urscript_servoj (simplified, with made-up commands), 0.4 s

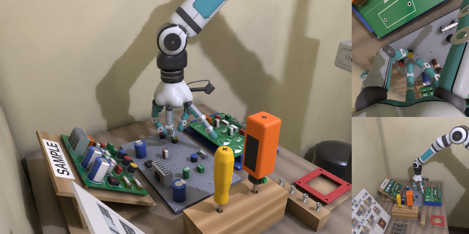R joints 5 51 83 0 46 -36, 676 -53 40, 0 0 -100, 86 51 0, 26, tips 0 -21 146, 112 -36 129, 12 17 146, -13 17 146, -113 -37 129. Torso joints 714. Base. Camera 790 604 420, -16 -88 -45, -98 19 -3
servoj([0.0879, 0.8844, 1.4525, 0.0005, 0.8032, -0.6265])
rq_move(212)
set_thumb([0.000, -0.021, 0.146])
set_index([0.112, -0.036, 0.129])
set_middle([0.012, 0.017, 0.146])
set_ring([-0.013, 0.017, 0.146])
set_little([-0.113, -0.037, 0.129])
set_torso([0.714])
set_base([0.000, 0.000, 0.0000])

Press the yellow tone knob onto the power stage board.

servoj([0.0870, 0.8921, 1.4540, 0.0001, 0.7930, -0.6245])
set_index([0.113, -0.036, 0.129])
set_middle([0.012, 0.016, 0.146])
set_base([0.000, 0.000, 0.0001])
